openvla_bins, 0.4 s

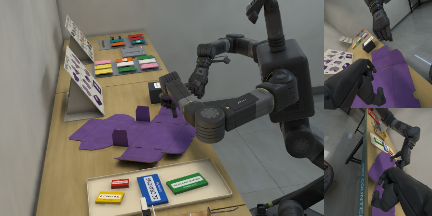R 171 -42 2022, -7 94 33, -32 29 -90, 9, tips 18 28 106, 18 61 108, 6 44 74, -10 40 66, -21 39 59. L 53 24 1876, 7 88 48, 6 47 -88, 29, tips 16 -17 107, 16 -77 107, 6 -44 74, -10 -40 66, -21 -39 60. Base. Camera 1643, -8 -92 -38

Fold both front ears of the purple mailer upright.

143 141 132 132 100 131 0 128 132 128 129 123 128 128 128 128 128 128 128 128 128 128 106 128 165 127 147 138 76 128 128 128 128 128 128 128 128 128 128 128 128 128 128 128 128 128 128
